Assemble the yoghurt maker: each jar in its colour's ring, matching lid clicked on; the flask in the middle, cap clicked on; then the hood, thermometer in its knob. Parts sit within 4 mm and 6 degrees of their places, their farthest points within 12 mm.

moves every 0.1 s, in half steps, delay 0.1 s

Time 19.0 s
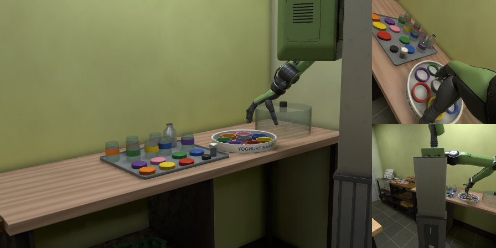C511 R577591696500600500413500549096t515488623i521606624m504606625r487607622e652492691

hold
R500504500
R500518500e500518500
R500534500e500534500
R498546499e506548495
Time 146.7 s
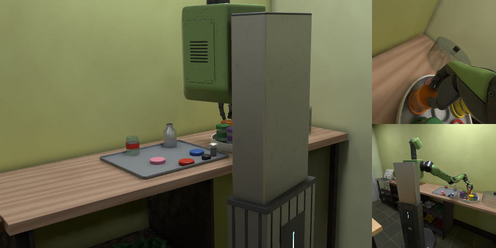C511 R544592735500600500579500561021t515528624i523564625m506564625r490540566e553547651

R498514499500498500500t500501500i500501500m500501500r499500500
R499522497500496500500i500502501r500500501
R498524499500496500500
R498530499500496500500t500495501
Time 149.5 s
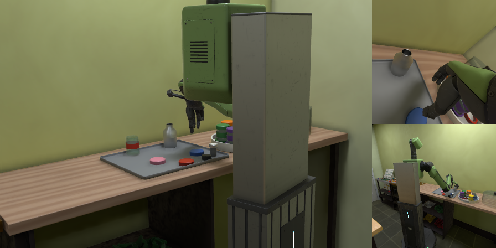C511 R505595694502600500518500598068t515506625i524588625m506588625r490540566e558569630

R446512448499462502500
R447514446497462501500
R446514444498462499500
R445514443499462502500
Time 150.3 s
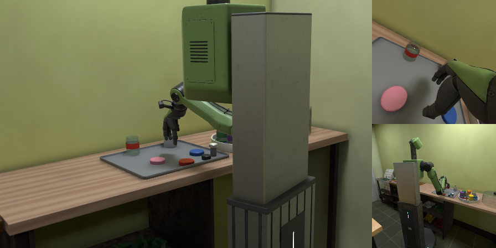C511 R482601670501600500462500592068t515506625i524588625m506588625r490540566e551580613

R443520442499466502500
R453520452499472502500
R470516468500482500500
R486508483500492500500
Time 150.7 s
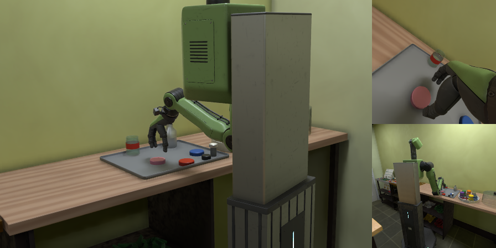C511 R471605659500600500441500581068t515506625i524588625m506588625r490540566e543583602

R496502495
hold
hold
R499524502500500500500
R498548504500498500500
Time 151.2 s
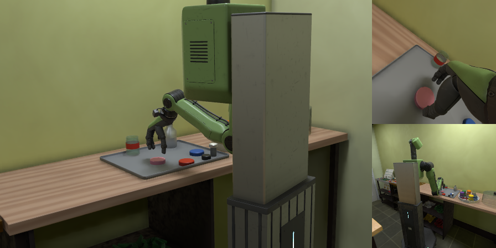C511 R470606658500600500440500580068t515506625i524588625m506588625r490540566e542584600

R499552502
R500540500500498500500
R500522500
hold
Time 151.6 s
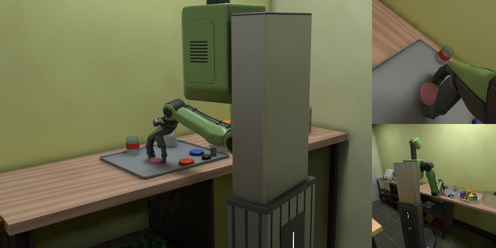C511 R470615658500600500439500579068t515506625i524588625m506588625r490540566e544584598

hold
hold
Rt500504500i500494500m500495500
hold
Rt500504500i500494500m500495500
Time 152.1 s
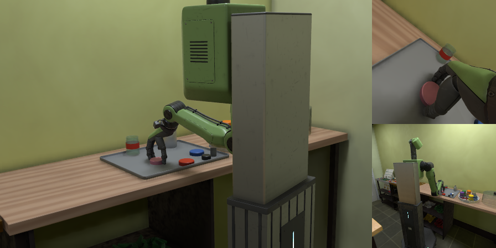C511 R470616659500600500439500579063t515507625i524585625m506586625r490540566e544585598

Rt500504500i500495500m500495500
Rt500504500i500495500m500495500
Rt500499500i500500501m500495500
Rt500503500i500499500m500499500
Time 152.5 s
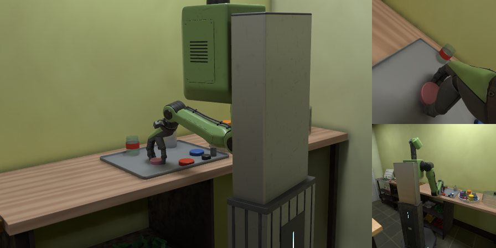C511 R470616659500600500439500579056t515509625i524581626m506580625r490540566e544585598

Rt501512499i499495499m500496499r500500498
Rt501522497i499490498m500492498r500500497
Rt501523497i499489499m500490498
R502490501t501523497i499487499m500488498r500500497
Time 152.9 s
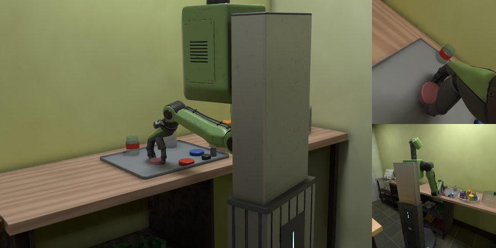C511 R470616659500600500439500579053t515512624i523580625m506580625r490540564e544585598

R504472502500504500500r500500497
R512456511500510500500
R524446522500516500500r500500497
R537446536501524498500
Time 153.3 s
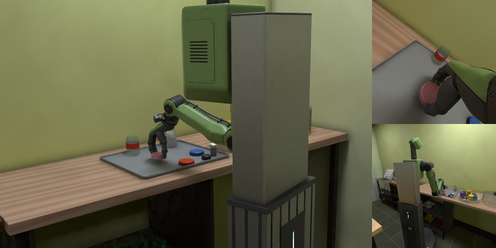C511 R472609660500600500443500582053t515511624i524579626m507579626r490540561e544584600

R550454545501530498500r500501497
R557462551501534498500
R557472551501536498500
R557478551501538498500r500501498
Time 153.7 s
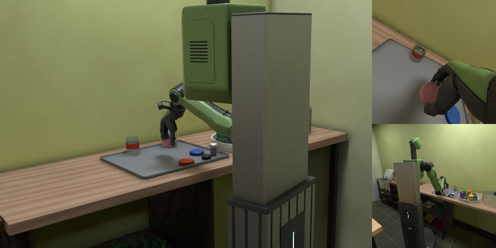C511 R483600670501600500463500593053t515511624i524579626m507579626r490541558e549581610

R557482551501538498500
R555484550501536498500
R554488547501536498500
R552488546501536498500
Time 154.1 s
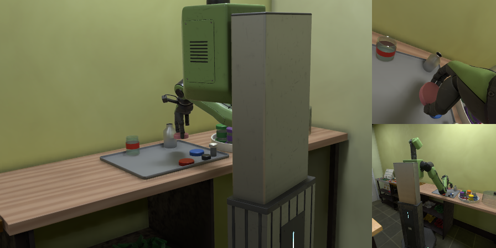C511 R494597681502600500489500599053t515511624i524579626m507579626r490542556e555576620

R550488545501536498500
R549490545501536498500
R549492545501536498500
R550490543501538498500
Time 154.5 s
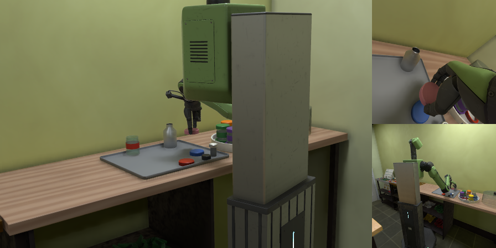C511 R506594692503600500520500598053t515511624i524579626m507579626r490542556e559570628

R549490540501538498500
R548490542501536498500
R548492542501536498500
R548492542501536498500
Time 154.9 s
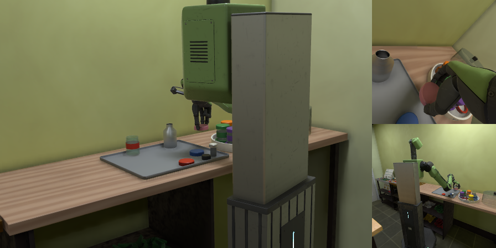C511 R516593700503600499547499588053t515511624i524579626m507579626r490542556e560565634

R548490542501536498500
R548490542501536498500
R550490543503536499500
R555490546503536499500
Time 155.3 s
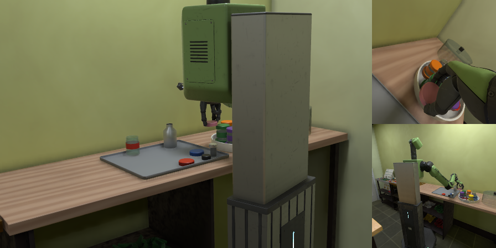C511 R526591710504600499569499573053t515511624i524579626m507579626r490542556e559559640

R557488549501536498500
R562488554500536500500
R570488563502534501500
R577490567502528501500
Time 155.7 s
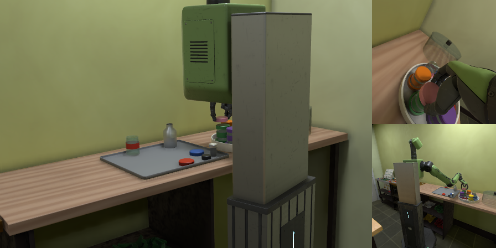C511 R538589720503600498584499554053t515511624i524579626m507579626r490542556e557554645

R581492569501518503500
R579498568503506504500
R574504565504494502500
R562514554504486502500
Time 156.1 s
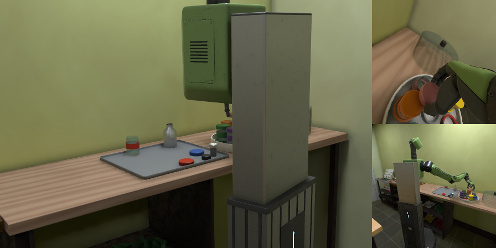C511 R555588735500600498589501545053t515511624i524579626m507579626r490542556e555543653

R541524538504484500500
R523522521504488500500
R507512508503494499500
hold
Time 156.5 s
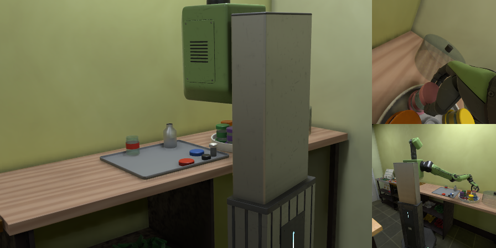C511 R563592742500600500585501552053t515511624i524579626m507579626r490542556e555538655

hold
hold
R498506499
R498514499500498500500
